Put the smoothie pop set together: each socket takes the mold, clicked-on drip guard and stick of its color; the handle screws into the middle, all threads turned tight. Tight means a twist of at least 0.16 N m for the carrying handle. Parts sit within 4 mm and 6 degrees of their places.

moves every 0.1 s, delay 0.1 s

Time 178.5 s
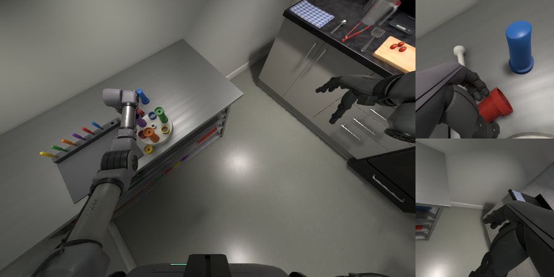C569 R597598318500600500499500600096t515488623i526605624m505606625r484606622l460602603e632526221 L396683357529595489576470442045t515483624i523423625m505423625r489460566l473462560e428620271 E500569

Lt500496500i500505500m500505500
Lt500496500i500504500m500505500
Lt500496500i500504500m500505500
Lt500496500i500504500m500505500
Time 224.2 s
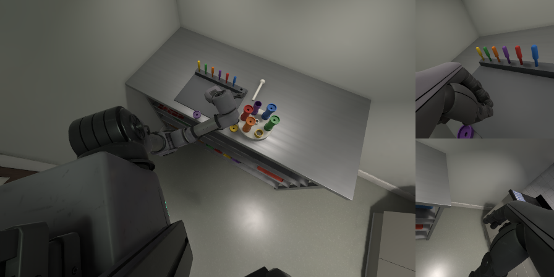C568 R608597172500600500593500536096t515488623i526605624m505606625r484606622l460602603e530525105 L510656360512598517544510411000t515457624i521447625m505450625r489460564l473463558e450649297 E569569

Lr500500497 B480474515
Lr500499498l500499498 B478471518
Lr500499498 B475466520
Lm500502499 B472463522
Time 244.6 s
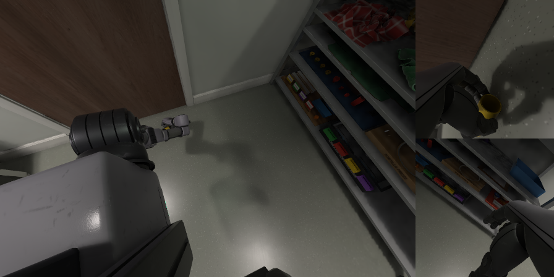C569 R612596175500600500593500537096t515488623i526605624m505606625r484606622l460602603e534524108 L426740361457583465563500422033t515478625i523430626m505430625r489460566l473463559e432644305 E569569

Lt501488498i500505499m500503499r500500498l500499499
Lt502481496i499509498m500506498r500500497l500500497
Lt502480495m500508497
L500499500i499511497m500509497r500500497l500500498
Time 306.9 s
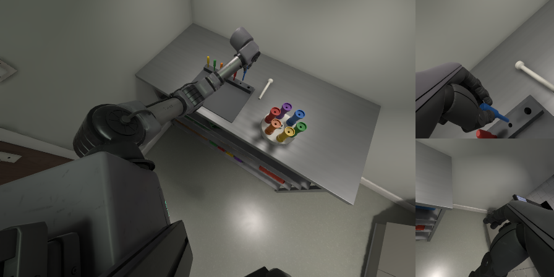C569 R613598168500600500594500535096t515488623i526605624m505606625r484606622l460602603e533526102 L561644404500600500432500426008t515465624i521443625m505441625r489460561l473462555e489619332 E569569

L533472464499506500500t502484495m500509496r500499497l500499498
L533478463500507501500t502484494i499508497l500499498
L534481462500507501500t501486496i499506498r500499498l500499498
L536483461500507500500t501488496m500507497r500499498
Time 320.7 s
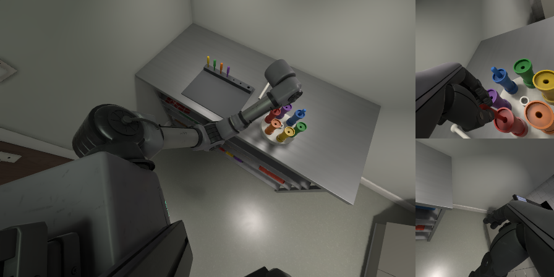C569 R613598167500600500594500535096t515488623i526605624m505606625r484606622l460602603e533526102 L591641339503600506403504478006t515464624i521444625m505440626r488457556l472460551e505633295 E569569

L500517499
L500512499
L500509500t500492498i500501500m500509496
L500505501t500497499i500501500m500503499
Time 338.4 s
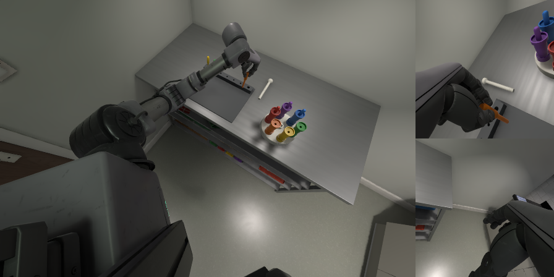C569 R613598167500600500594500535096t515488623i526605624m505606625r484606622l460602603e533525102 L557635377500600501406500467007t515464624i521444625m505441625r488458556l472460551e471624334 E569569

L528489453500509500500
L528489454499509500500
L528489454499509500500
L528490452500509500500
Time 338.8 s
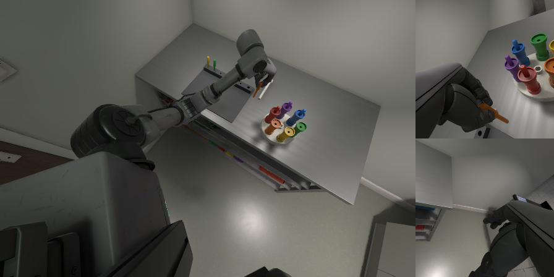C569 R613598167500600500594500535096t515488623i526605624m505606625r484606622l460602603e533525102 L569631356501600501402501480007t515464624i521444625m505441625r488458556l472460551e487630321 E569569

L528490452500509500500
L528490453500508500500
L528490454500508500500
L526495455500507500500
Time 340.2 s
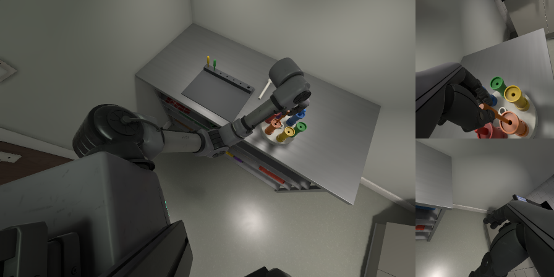C569 R613598167500600500594500535096t515488623i526605624m505606625r484606622l460602603e533526102 L588630322501600501400501499007t515464624i521444625m505441625r488458556l472460551e510631289 E569569

L500506500
L499508499500500499500
L500508499
L500508499500500499500
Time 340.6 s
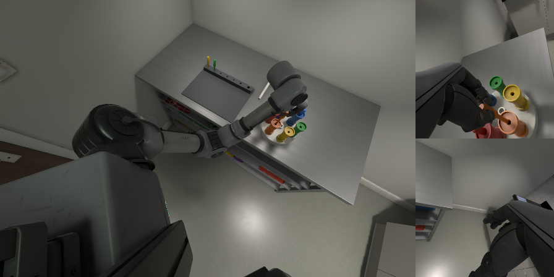C569 R613598167500600500594500535096t515488623i526605624m505606625r484606622l460602603e533526102 L588633322503600501400503499007t515464624i521444625m505441625r488458556l472460551e508633289 E569569

L500506500
L500504500
hold
L500500500
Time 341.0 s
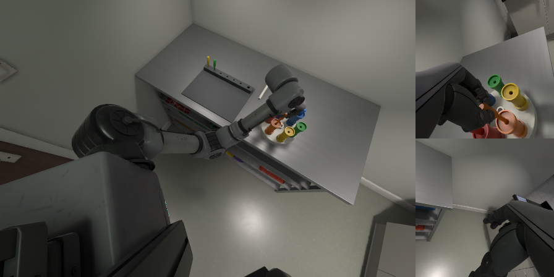C569 R613598167500600500594500535096t515488623i526605624m505606625r484606622l460602603e533526102 L588635322503600501400503499007t515464624i521444625m505441625r488458556l472460551e507634288 E569569

hold
L500501500
L500506500
L500512500
L499518500
L499522500501500499500
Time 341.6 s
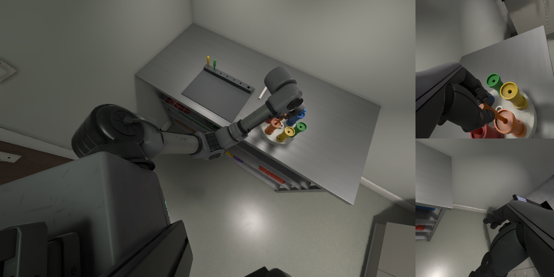C569 R613598167500600500594500535096t515488623i526605624m505606625r484606622l460602603e533526102 L588638322503600501400503499007t515464624i521444625m505441625r488458556l472460551e506635288 E569569

L499522500
L500517500
L500512500
L500509500t501488496i500505498m500507497r500499500
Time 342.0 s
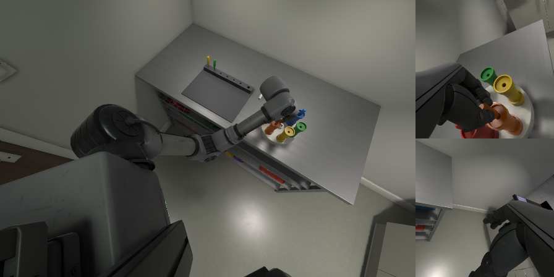C569 R613598167500600500594500535096t515488623i526605624m505606625r484606622l460602603e533526102 L588647322504600502400504499007t515464624i521444625m505441625r488458556l472460551e502638286 E569569

L500505500t500496499i500502499m500502499
L500502500t500501500i500499500m500499500r500501500
Lr500501500
Lt500501500i500499500m500499500
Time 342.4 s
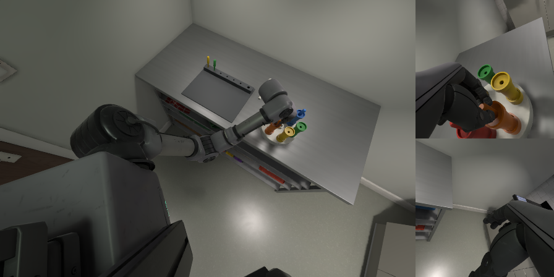C569 R613598167500600500594500535096t515488623i526605624m505606625r484606622l460602603e533526102 L588649322504600502400504499010t515466624i521442625m505440625r488458556l472460551e501639286 E569569

hold
Lt500503500i500497500m500497500
Lt500507500i501492500m500493500r500501503l500501502
Lt500507500i501491500m500493500r500501505l500501504
Lt500504500i501494500m500497500r500502506l501502505
L500498500t499500500i500499500m500501500r500501506l500501505
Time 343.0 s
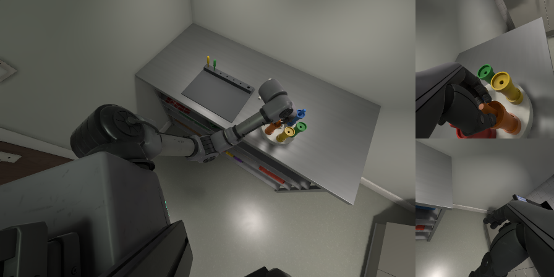C569 R613598167500600500594500535096t515488623i526605624m505606625r484606622l460602603e533526102 L588649322504600502400504499024t515473624i522434625m505433625r488459559l473461554e501639286 E569569

L500491500t500503500i500498500m500498500r500500505l500501504
L499481501
L495474508500499500500r500500502
L489472517499497500500t500501500i500499500l500500501
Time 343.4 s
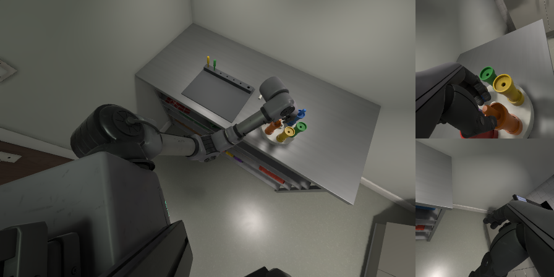C569 R613598167500600500594500535096t515488623i526605624m505606625r484606622l460602603e533526102 L587644322504600502400504499029t515475624i522431625m505431625r489460565l473463559e503637288 E569569

L481483531499495500500
L475498541500493501500
L472506544500492501500
L471506544499491500500
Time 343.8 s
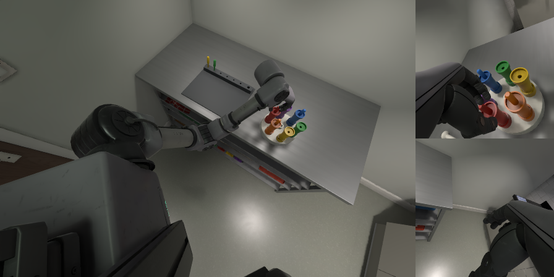C569 R613598167500600500594500535096t515488623i526605624m505606625r484606622l460602603e533526102 L579638336503600502401503490030t515476624i522431625m505430626r489460566l473463560e494637304 E569569

L471505545499490500500
L471506545500490500500
L472506544500490500500
L471506545500489501500
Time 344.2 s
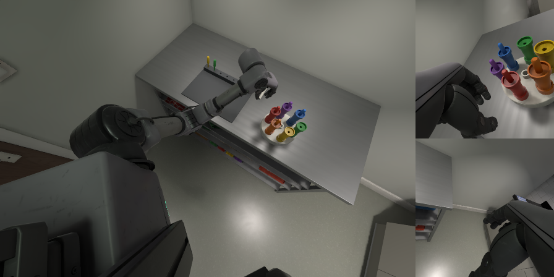C569 R613598167500600500594500535096t515488623i526605624m505606625r484606622l460602603e533526102 L567641356503600501403503476030t515476624i522431625m505430626r489460566l473463560e477634321 E569569

L472505544500489501500
L471506545500489500500
L471506545500489500500
L472506544500489500500
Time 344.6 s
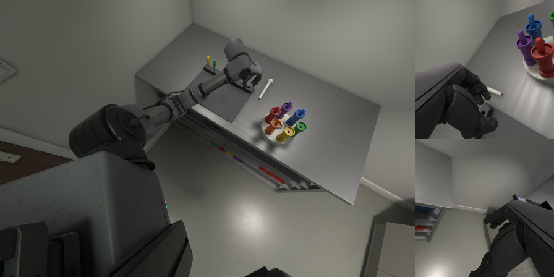C569 R613598167500600500594500535096t515488623i526605624m505606625r484606622l460602603e533526102 L554643376502600501408502460030t515476624i522431625m505430626r489460566l473463560e463627334 E569569

L472505544500489500500
L472505545500489500500
L472505544500490500500
L471506544500490500500
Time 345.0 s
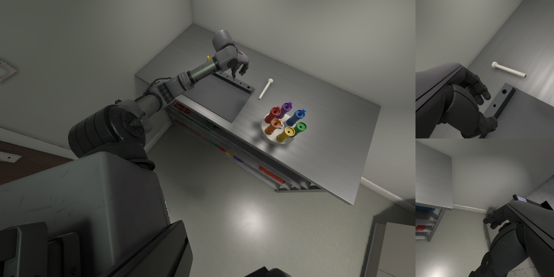C569 R613598167500600500594500535096t515488623i526605624m505606625r484606622l460602603e533526102 L544645393501600501415502447030t515476624i522431625m505430626r489460566l473463560e455620340 E569569

L472506544500490501500
L472506545500490501500
L472506545500490500500
L471506545500491500500
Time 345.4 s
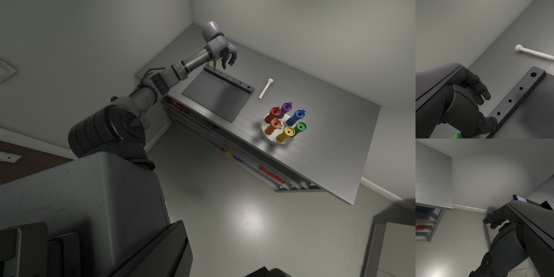C569 R613598167500600500594500535096t515488623i526605624m505606625r484606622l460602603e533526102 L530648415501600500425500433030t515476624i522431625m505430626r489460566l473463560e452612345 E569569

L474505542500492501500
L475505539501493501500
L483507527501495500500
L491509515
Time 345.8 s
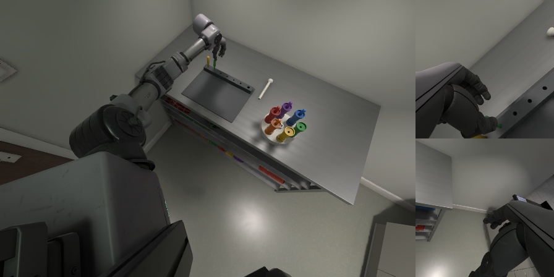C569 R613598168500600500594500535096t515488623i526605624m505606625r484606622l460602603e533526102 L519651433501600499433500425030t515476624i522431625m505430626r489460566l473463560e459608347 E569569

L497507506
hold
hold
hold
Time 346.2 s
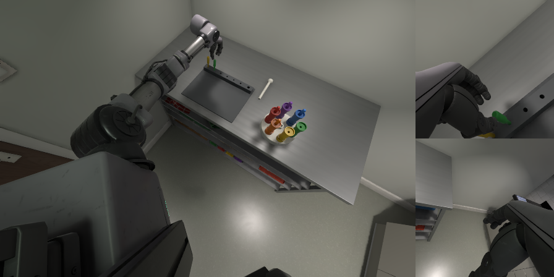C569 R613598167500600500594500535096t515488623i526605624m505606625r484606622l460602603e533526102 L518653436501600500434500425030t515476624i522431625m505430626r489460566l473463560e461608347 E569569

L501506500
L500512500500499501500
L500517500
L501519500t500498500i500501500m500502500
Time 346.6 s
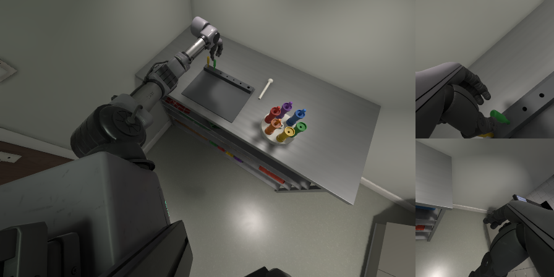C569 R613598167500600500594500535096t515488623i526605624m505606625r484606622l460602603e533526102 L518656436500600500435500424030t515476624i522431625m505430626r489460566l473463560e463609346 E569569

L501517500t500494500i500504500m500505500
L500512500m500505500
L500506500t500495500i500504500m500506500
Lt500496500i500504500m500506500
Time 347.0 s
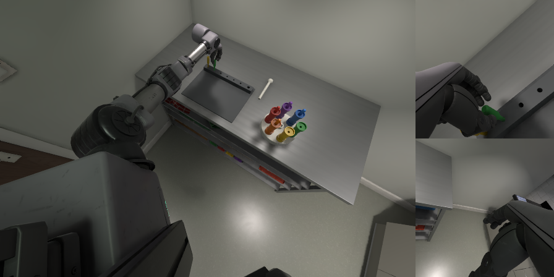C569 R613598167500600500594500535096t515488623i526605624m505606625r484606622l460602603e533526102 L518663436500600500435500424021t515471624i522434625m505435626r489460566l473463560e465610346 E569569

Lt500496500i500504500m500506500
Lt500496500i500505500m500506500
Lt500495500i500505500m500506500
Lt500500499i500505500m500501499
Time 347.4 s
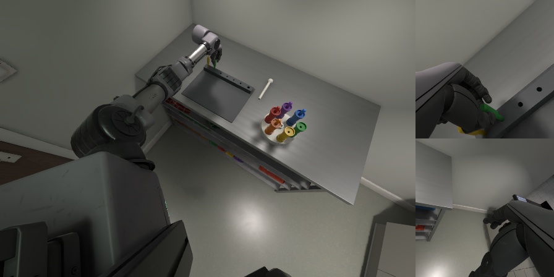C569 R613598167500600500594500535096t515488623i526605624m505606625r484606622l460602603e533526102 L518663436500600500435500424012t515467625i522439625m505441626r489460566l473463560e465610345 E569569

Lt500500499i500505500
Li500505500
Lt500498500i500501500m500501500
Lt501491498i500502499m500504499r500500499l500500499
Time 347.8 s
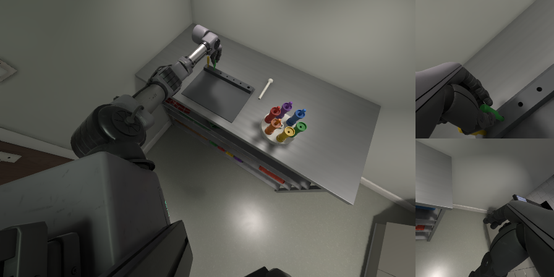C569 R613598167500600500594500535096t515488623i526605624m505606625r484606622l460602603e533526102 L518663436500600500435500424011t515469624i521444626m505441625r489460566l473463560e465610346 E569569

L500498500t501484495i500505497m500507497r500500497l500500497
L500490500t502482494i499508497m500509496
L500479500t501489497i500505498m500507497r500500497l500500497
L501465499500501500500r500500497l500500498
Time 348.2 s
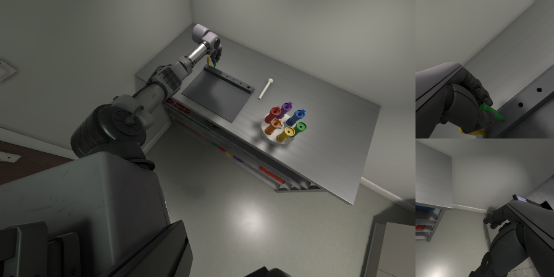C569 R613598167500600500594500535096t515488623i526605624m505606625r484606622l460602603e533526102 L518661436500600500435500424007t515466624i521444625m505442625r489460563l473463557e464610346 E569569

L504457495l500500498
L515460483500503500500t501488496r500500497l500500498
L527470469500504500500t501486496i500506498m500507497r500499497l500499498
L534481461499505500500t501485495m500508496l500499498
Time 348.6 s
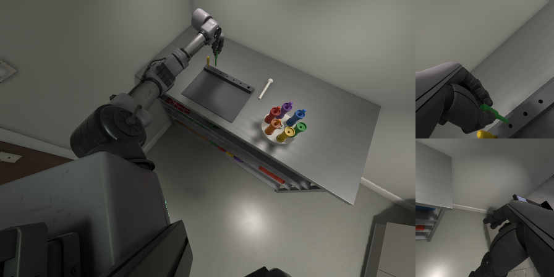C569 R613598167500600500594500535096t515488623i526605624m505606625r484606622l460602603e533526102 L522643430500600501432500426008t515466624i521444625m505442625r489460560l473463554e457608348 E569569

L536488460499506500500t501484495i499507498m500509496r500499498l500499498
L537492459499506500500i499507497r500499498l500499498
L536494459500506500500
L537493458500507500500
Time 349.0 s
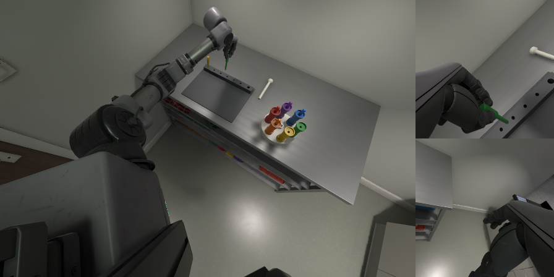C569 R613598167500600500594500535096t515488623i526605624m505606625r484606622l460602603e533525102 L537638413499600500427500432007t515466624i521445625m505442625r488458557l473461552e462614343 E569569

L536494460499507500500r500499499l500499499
L537493459499507500500
L536493459500507500500
L536493460500507500500t501486495i500506498m500508496
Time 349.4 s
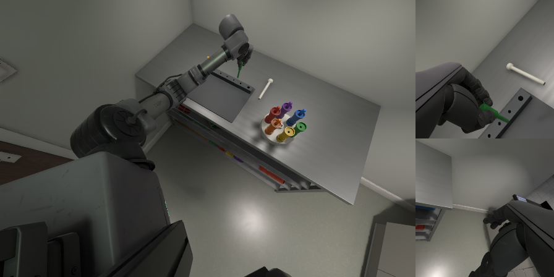C569 R613598167500600500594500535096t515488623i526605624m505606625r484606622l460602603e533525102 L553635394499600500420500440007t515466624i521445625m505442625r488457556l472460551e475621336 E569569

L537494459499507500500t501488496i500505498
L537494459499507500500t500490497i500504499m500507497
L537494459500508500500
L537493459500508500500
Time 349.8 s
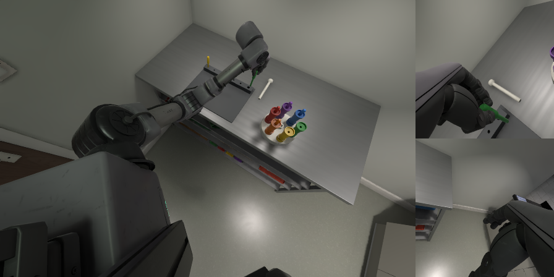C569 R613598167500600500594500535096t515488623i526605624m505606625r484606622l460602603e533525102 L569632376500600500414500449008t515466624i521444625m505442625r488457556l472460551e492625324 E569569

L536493459499507500500
L536494459499507500500
L535494460500507500500
L536493459500507500500
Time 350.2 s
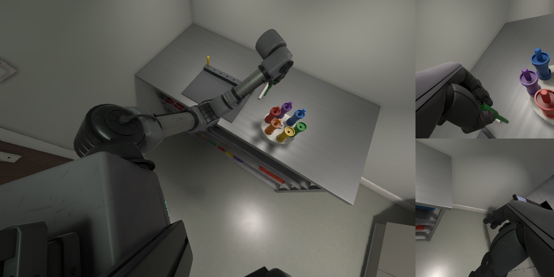C569 R613598167500600500594500535096t515488623i526605624m505606625r484606622l460602603e533525102 L584630358500600500409499459008t515466624i521444625m505442625r488457556l472460551e507624310 E569569

L536494459500507500500
L536494459500506500500
L537493458500506500500
L536493460500506500500
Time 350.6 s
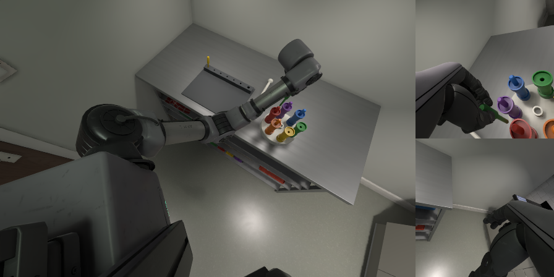C569 R613598167500600500594500535096t515488623i526605624m505606625r484606622l460602603e533525102 L600627340499600500405499468008t515466624i521444625m505442625r488457556l472460551e520619296 E569569

L536495460500505499500
L535500461500505499500
L530506465500504500500
L521511476500503500500
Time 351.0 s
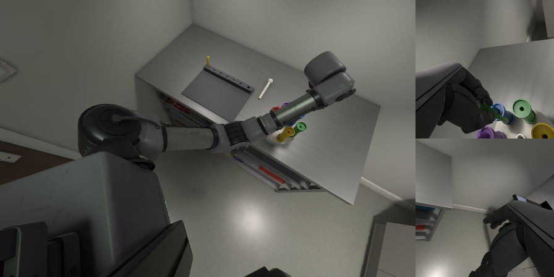C569 R613598167500600500594500535096t515488623i526605624m505606625r484606622l460602603e533526102 L615626323499600500403499476008t515466624i521444625m505442625r488457556l472460551e528612284 E569569

L510514489
L503510497500501499500
hold
hold
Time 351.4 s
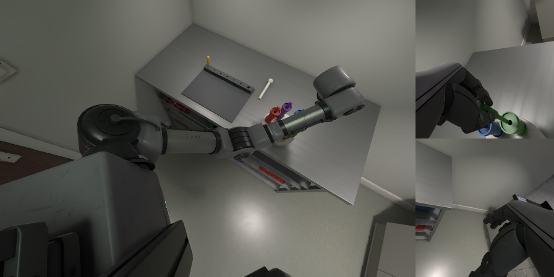C569 R613598167500600500594500535096t515488623i526605624m505606625r484606622l460602603e533526102 L619630318500600500402500478008t515466624i521444625m505442625r488457556l472460551e528612282 E569569

hold
L499503500
L499506500501500499500
L499509500
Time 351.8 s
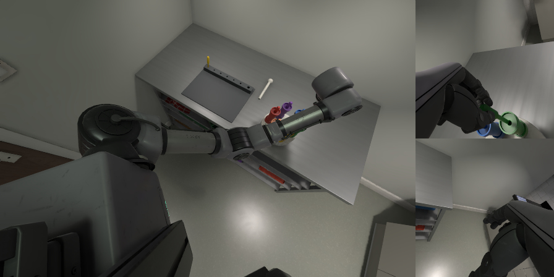C569 R613598167500600500594500535096t515488623i526605624m505606625r484606622l460602603e533526102 L618631318501600501402501478008t515466624i521444625m505442625r488457556l472460551e527613282 E569569

L500509499
L500507500
L500507500
hold
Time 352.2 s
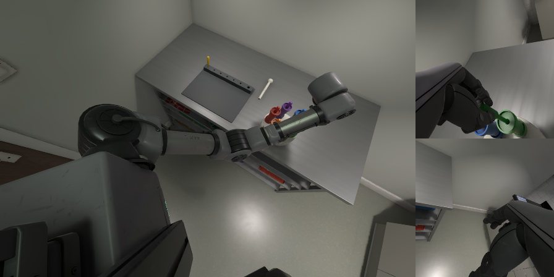C569 R613598167500600500594500535096t515488623i526605624m505606625r484606622l460602603e533526102 L618635318501600501402501478008t515466624i521444625m505442625r488457556l472460551e526615281 E569569

hold
hold
L500505500501500500500
L500512500
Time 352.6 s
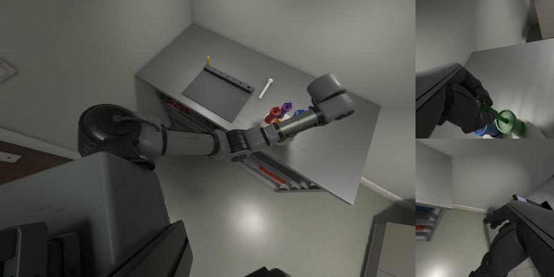C569 R613598167500600500594500535096t515488623i526605624m505606625r484606622l460602603e533526102 L619636318501600501402501478008t515466624i521444625m505442625r488457556l472460551e526615281 E569569

L500519499
L500523500500500499500
L499521500
L499517500
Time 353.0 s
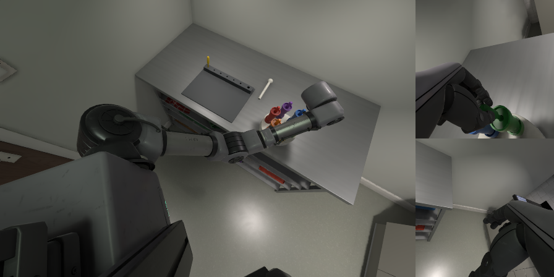C569 R613598167500600500594500535096t515488623i526605624m505606625r484606622l460602603e533526102 L618645317502600502402502478008t515466624i521444625m505442625r488457556l472460551e524619280 E569569

L500512500
L500509500t501492498i500503499m500506497
L500505500t500497499i500501499m500502499
Lt500501500i500499500m500499500
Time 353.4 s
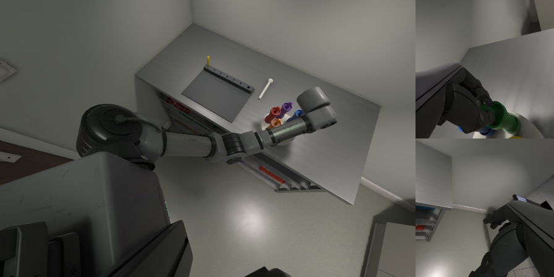C569 R613598167500600500594500535096t515488623i526605624m505606625r484606622l460602603e533526102 L618649317502600502402502478008t515467624i521444625m505442625r488457556l472460551e523620280 E569569

hold
Lt500501500i500499500m500499500
Li500499500m500499500
Lt500503500i500497500m500497500
Lt500507500i501491500m500492500r500501503l500501502
Lt500506500m500493500r500502506l501502505
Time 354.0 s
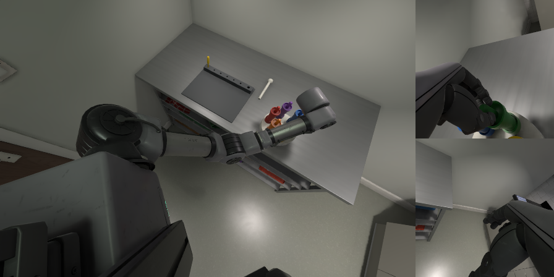C569 R613598167500600500594500535096t515488623i526605624m505606625r484606622l460602603e533526102 L618649317502600502402502478014t515469624i521441625m505439626r488457556l472460551e523620280 E569569

Lt500503500m500496500r500503507l501502507
L500499500t500499500r500501506
L500491500t500502500i500497500m500498500r500500504l500500504
L499481501i500497500r500500503l500500502
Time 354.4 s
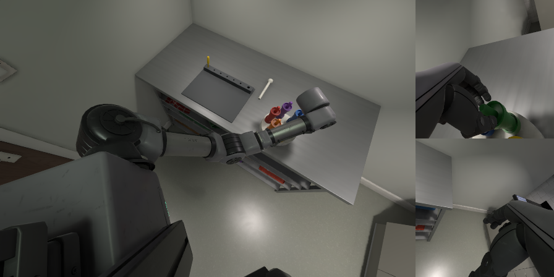C569 R613598167500600500594500535096t515488623i526605624m505606625r484606622l460602603e533526102 L618649317502600502402502478025t515474624i522434625m505433626r489460563l473462557e523620280 E569569

L495473507500499500500
L487472515500497500500
L476483526500496500500
L468497535500495501500
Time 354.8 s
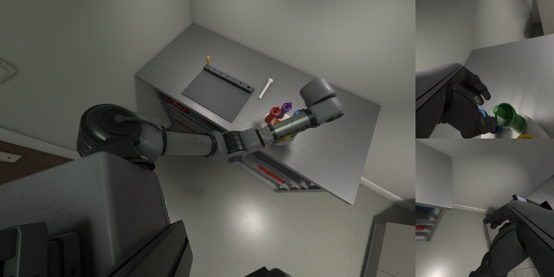C569 R613598167500600500594500535096t515488623i526605624m505606625r484606622l460602603e533526102 L615637322502600502403503475030t515476624i522431625m505431626r489460566l473462559e522620284 E569569

L465505538500494501500
L465504539500493500500
L464505539500493500500
L464505540500493501500
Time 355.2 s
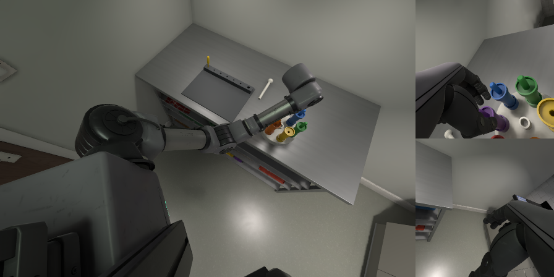C569 R613598167500600500594500535096t515488623i526605624m505606625r484606622l460602603e533526102 L600639339502600502406502466030t515476624i522431625m505431626r489460566l473462559e512627295 E569569

L465505539499492501500
L465504538499492500500
L464504539500492500500
L465504539500492500500
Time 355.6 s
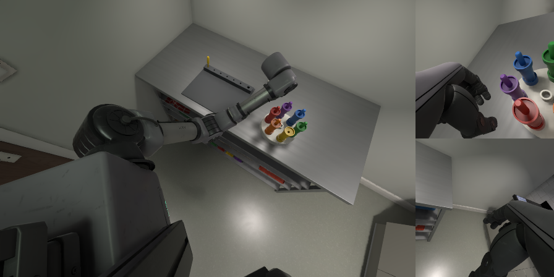C569 R613598167500600500594500535096t515488623i526605624m505606625r484606622l460602603e533526102 L584641356501600501411502455030t515476624i522431625m505431626r489460566l473462559e500631309 E569569

L465505539500491500500
L464505539500491500500
L465505538500491500500
L465504539500491500500
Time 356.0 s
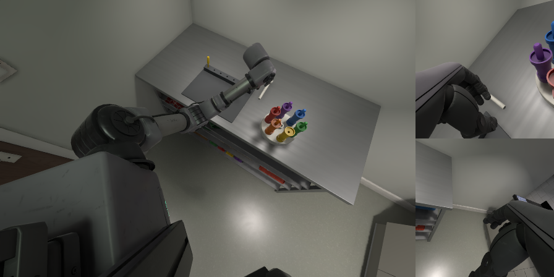C569 R613598167500600500594500535096t515488623i526605624m505606625r484606622l460602603e533526102 L569643373501600501417502444030t515476624i522431625m505431626r489460566l473462559e485630322 E569569

L464504539500491501500
L464505539500491500500
L465505539500491500500
L464505540500491500500
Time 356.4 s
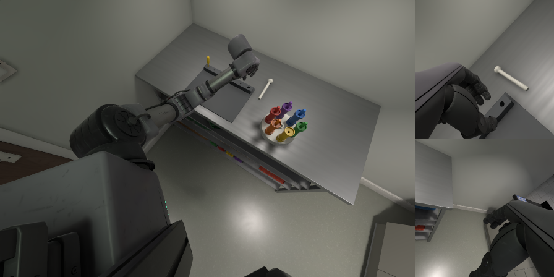C569 R613598167500600500594500535096t515488623i526605624m505606625r484606622l460602603e533526102 L554645391501600501425501433030t515476624i522431625m505431626r489460566l473462559e470626333 E569569

L465504539500492500500
L465504538500492500500
L464504539500492500500
L465505538500492500500
